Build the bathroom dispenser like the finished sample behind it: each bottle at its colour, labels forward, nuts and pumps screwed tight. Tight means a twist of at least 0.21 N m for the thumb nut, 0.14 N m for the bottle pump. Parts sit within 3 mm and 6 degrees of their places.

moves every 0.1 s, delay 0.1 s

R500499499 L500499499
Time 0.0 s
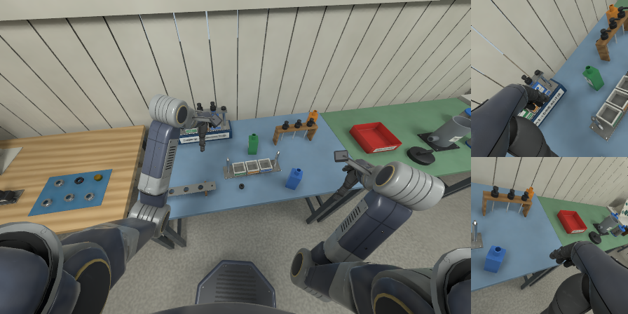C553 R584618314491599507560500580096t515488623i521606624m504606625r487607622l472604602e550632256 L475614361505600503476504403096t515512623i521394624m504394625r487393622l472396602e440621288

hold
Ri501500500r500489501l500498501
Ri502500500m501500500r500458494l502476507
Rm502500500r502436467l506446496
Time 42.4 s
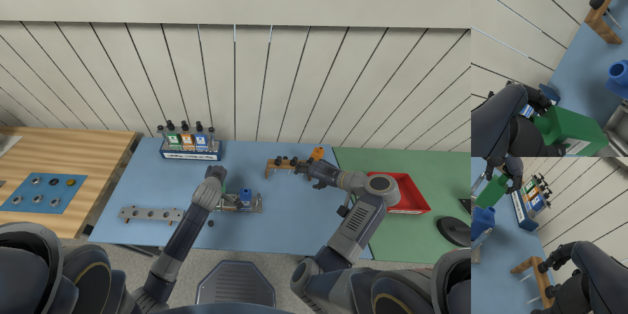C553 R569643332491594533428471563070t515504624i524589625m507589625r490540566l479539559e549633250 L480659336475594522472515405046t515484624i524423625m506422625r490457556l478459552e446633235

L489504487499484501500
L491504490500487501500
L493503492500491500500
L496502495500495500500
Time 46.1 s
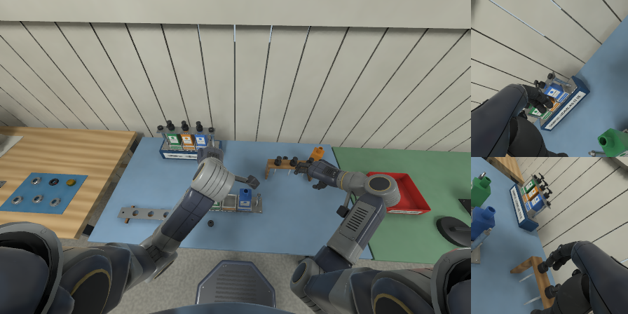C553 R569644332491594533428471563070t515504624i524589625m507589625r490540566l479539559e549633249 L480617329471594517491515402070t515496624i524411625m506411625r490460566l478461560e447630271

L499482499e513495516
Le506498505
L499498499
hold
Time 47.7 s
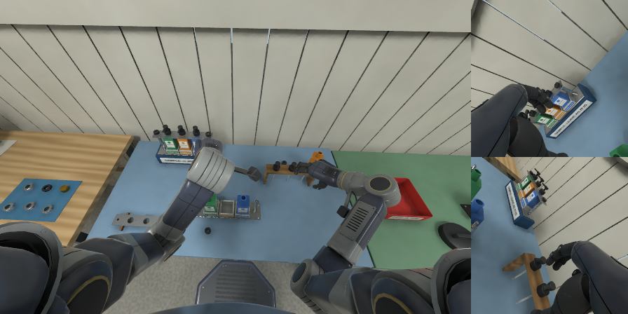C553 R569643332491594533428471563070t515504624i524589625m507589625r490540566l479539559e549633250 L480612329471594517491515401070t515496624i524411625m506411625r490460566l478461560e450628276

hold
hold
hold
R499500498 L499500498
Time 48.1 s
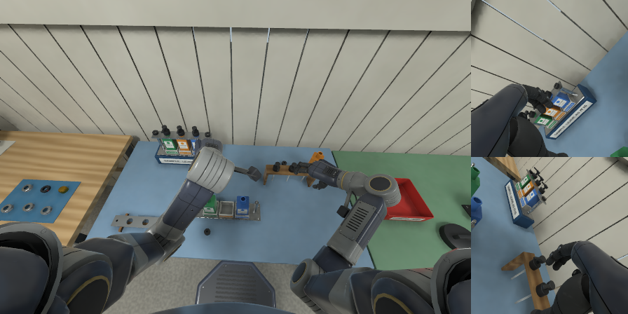C553 R569643332491594533428471563070t515504624i524589625m507589625r490540566l479539559e549633249 L480612329471594517491515401070t515496624i524411625m506411625r490460566l478461560e450628275

R500505500e500504502 L499505500e500504501
R500511501e500511502 L500511501e500511501
R499517500e500517501 L500517500e500517500
R499522499e500520499 L499522499e499521497
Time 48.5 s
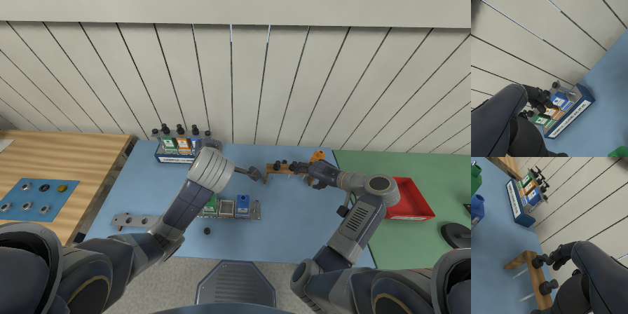C553 R569644332491594533428471563070t515504624i524589625m507589625r490540566l479539559e549632250 L480612329471594516491514401070t515496624i524411625m506411625r490460566l478461560e450627275

R499525498e500521498 L499525498e498523494
R500521499e500520499 L499522498e499521497
R500519499e501520501 L499519499e500520500
R500519499e500520501 L500519499e500520501
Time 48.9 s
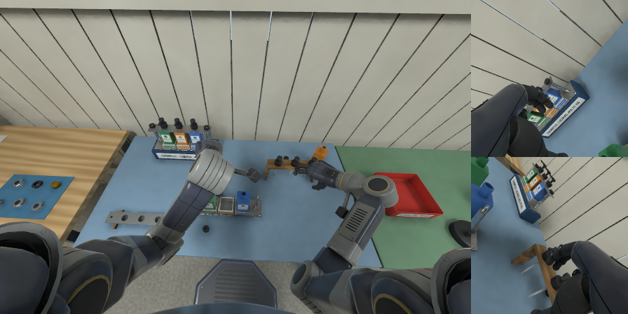C553 R569645332491594534428471563070t515504624i524589625m507589625r490540566l479539559e549632249 L480613329471594516491514401070t515496624i524411625m506411625r490460566l478461560e449628273

R499519499e500520501 L500519499e500520501
R499518499e500520501 L499519499e500519501
R500519499e500520501 L499519499e500520500
R500520499e500520501 L499519499e500520500
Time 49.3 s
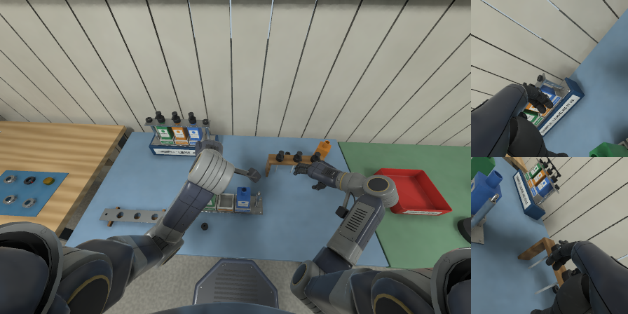C553 R569645332491594533428471563070t515504624i524589625m507589625r490540566l479539559e549632249 L480613329471594516491514401070t515496624i524411625m506411625r490460566l478461560e449628273

R499519499e500520501 L500520499e500520500
R499518499e500520501 L500519499e500520501
R500516499e500520503 L499516499e501518504
R500511499e500518505 L499511499e502515508
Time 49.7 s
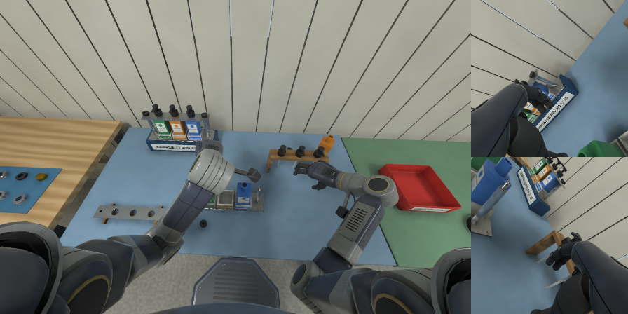C553 R569645332491594533428471563070t515504624i524589625m507589625r490540566l479539559e549632249 L480613329471594517491514401070t515496624i524411625m506411625r490460566l478461560e449628273

R500505499 L500505499e502508506
hold
hold
R499500499
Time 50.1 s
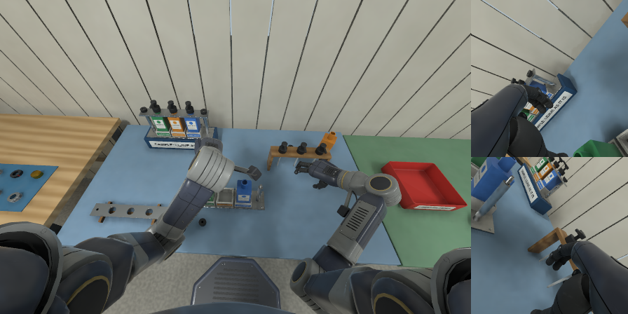C553 R569643332491594534428471563070t515504624i524589625m507589625r490540566l479539559e549633250 L480611329471594517491515401070t515496624i524411625m506411625r490460566l478461560e450628276

hold
R499498499t500497500i500503500m500504500 L498500499
R499487499t500488500i500512500m500512500 L487496501500504500500
R500472500500499499500t500487499i500512500m500514500 L473491503501509499500
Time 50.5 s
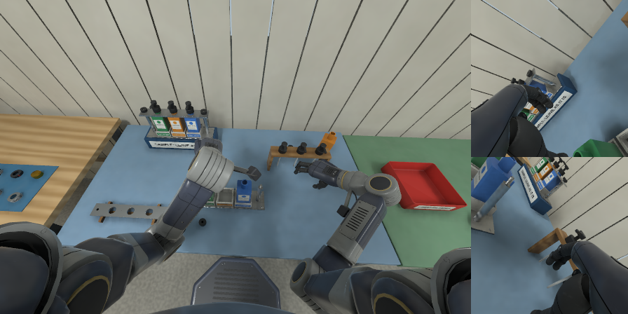C553 R569642332491594533428471563074t515503625i524591625m507591625r490540566l479539559e549633250 L479611329471594517490514402070t515496624i524411625m506411625r490460566l478461560e450628275

R502459502500498499500 L461488505501513498500
R504452506500498499500i500503500 L455487506501516497500
R512454515500498498500 L456489506502518497500
R520460523500497498500t500499500e522477552 L459492506502518498500
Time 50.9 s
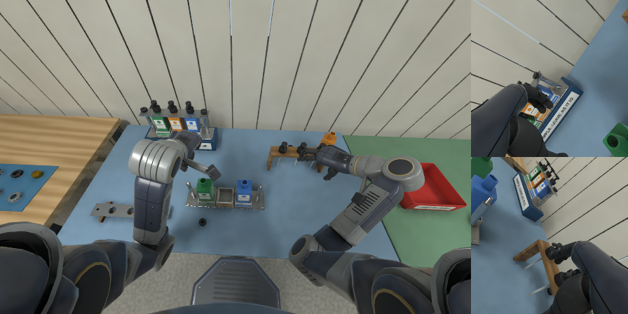C553 R572622336492594534425472561096t515491624i524603625m507603625r490540566l479539559e552628270 L460606333480595525467517407070t515496624i524411625m506411625r490460566l478461560e443630270

R527472531500496498500e533478539 L464494505501518498500
R532484537500497498500e539479527 L467496504501519497500
R534494539501497498500e534479522 L468498503502519497500
R534502539501497498500 L468499503501518497500
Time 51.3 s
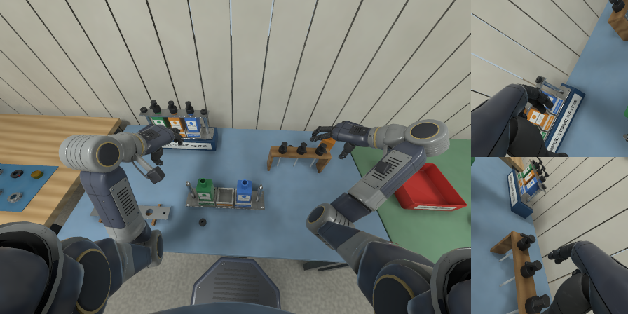C553 R585614351493594533421475556096t515490624i524603625m507604625r490540566l479539559e567618284 L445604335491595531443521421070t515496624i524411625m506411625r490460566l478461560e436629269

R533509539501497498500 L467501504501518497500
R531516538501498498500 L466502506501518497500
R529524535501498498500 L464505506501518497500e474490507
R526530531502498498500 L462508506501518498500e468489502
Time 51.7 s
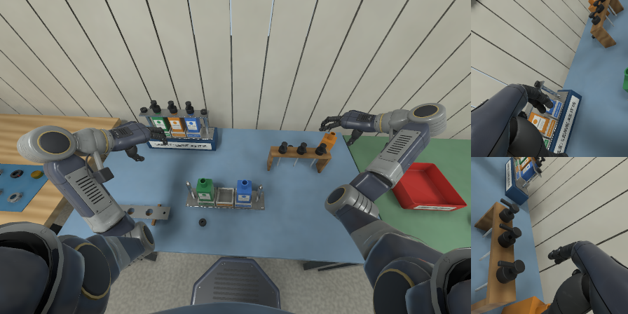C553 R600620368494595532418477553096t515490624i524603625m507604625r490540566l479539559e578607292 L430605338505594533424525440070t515496624i524411625m506411625r490460566l478461560e427626273

R519529524502499498500 L465510504500514498500e471490499
R512524516 L473509503500510498500e478491497
R505514507501500499500 L485506501500506499500e487495498
R501506502 L495502499
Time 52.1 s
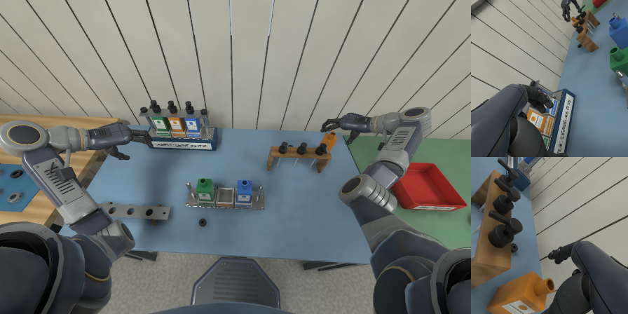C553 R607630375495594533417478552096t515490624i524603625m507604625r490540566l479539559e583602294 L419609340512594532416527453070t515496624i524411625m506411625r490460566l478461560e418623272

hold
R499500499
hold
R499500499t500506501i500498500m500497500
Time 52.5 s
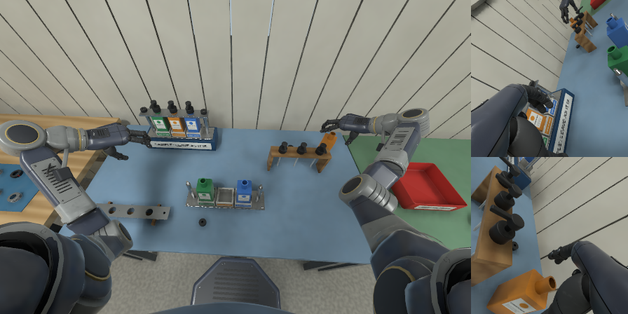C553 R607630376495594533417478552096t515490624i524603625m507604625r490540566l479539559e583602294 L418609340512594532416527453070t515496624i524411625m506411625r490460566l478461560e417622272

R499506502t500514501i500489500m500488500
R498513504t500514501i500489500
R498517504t500511500i500490500m500488500
R499517505t500510500i500489500m500488500
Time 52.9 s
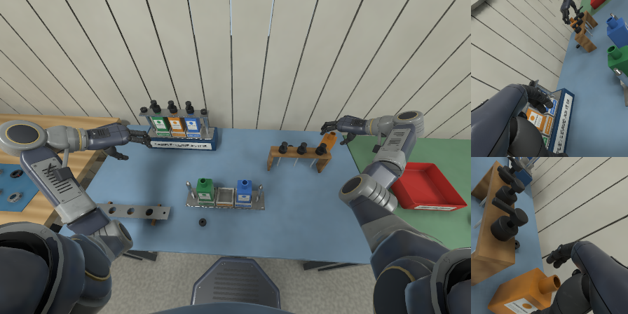C553 R606634377495594533417478552074t515504625i524592626m507593625r490540566l479539559e583602294 L419609340512594532416527453070t515496624i524411625m506411625r490460566l478461560e417622272

R499516505t500510500i500489500m500488500
R499515504t500511500i500489500m500488500
R499510502t500509500i500489500m500489500
Rt500497500i500495500m499500500
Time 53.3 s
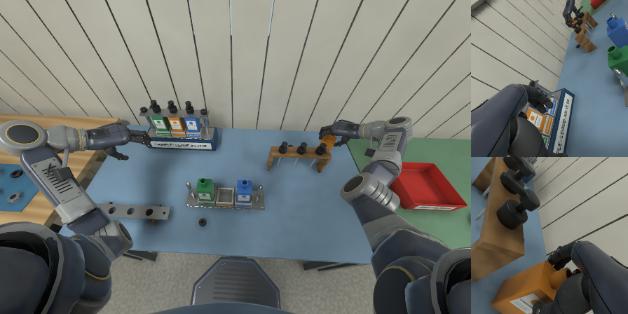C553 R606642380495594533417478552050t515514625i524579626m507579626r490540566l479539559e584600294 L419609340512594532416527453070t515496624i524411625m506411625r490460566l478461560e417622272

Rt500503499i500499499m499498499
Rt501517497i499494499m499493498r500500498l500500498
Rt502530493i499488498m500486496r500500497
Rt503532492i499485497m500484495l501500497
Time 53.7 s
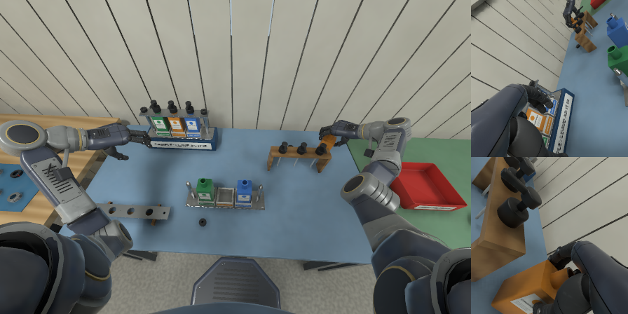C553 R606642380495594533417478552049t515514624i524578625m506579625r490540565l479539559e584600294 L419609340512594532416527453070t515496624i524411625m506411625r490460566l478461560e417622272

Rt503533492i499482497m500481495r500500497
Rr500500497l501501498
Rl500500498
Rt503534491r500500497l500500498
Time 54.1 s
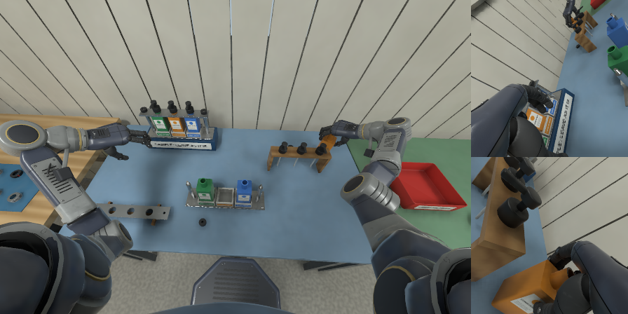C553 R606642380495594533417478552047t515515624i524576625m507577625r490540561l479540555e584601294 L419609340512594532416527453070t515496624i524411625m506411625r490460566l478461560e417622272

hold
Rm499483495r500500497l500501498
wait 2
R500485499r499501498l500501498
R500469499501502500500
R500455499501505500500
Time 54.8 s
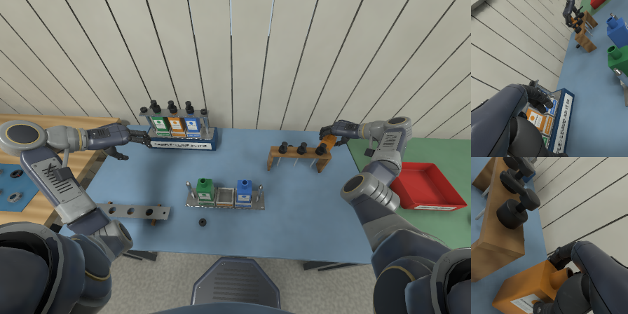C553 R606640380495594533417478552047t515515624i524576625m506577625r490541558l479541552e584600294 L419609340512594531416527453070t515496624i524411625m506411625r490460566l478461560e417622272

R498448498500506500500r500502499
R498445498500507500500
R498446498500507500500
R492447496500508500500
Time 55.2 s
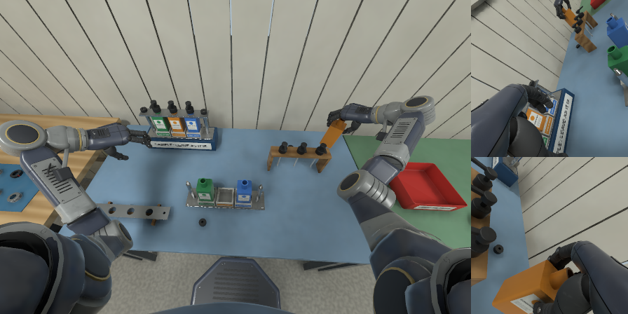C553 R606618379499594534422478559047t515515624i524576625m506577625r490542556l478541551e582599296 L419609340512594532416527453070t515496624i524411625m506411625r490460566l478461560e417622272

R485450491499509500500
R473459485499510500500
R463469481500510500500
R456482478500509500500e470519496
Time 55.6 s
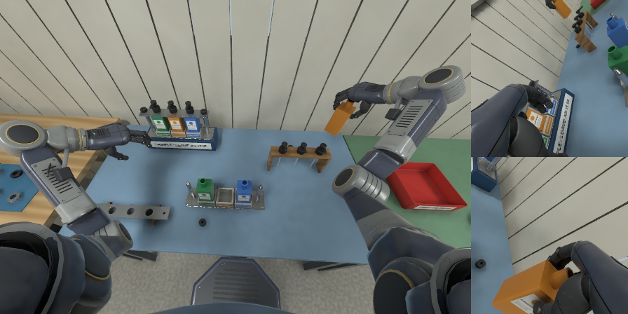C553 R597595375504594533432478570047t515515624i524576625m506577625r490543556l478541551e574601298 L419609340512594531416527453070t515496624i524411625m506411625r490460566l478461560e417622272

R453492475499509500500
R452497474499508501500
R452500475499508501500
R452501475499508500500
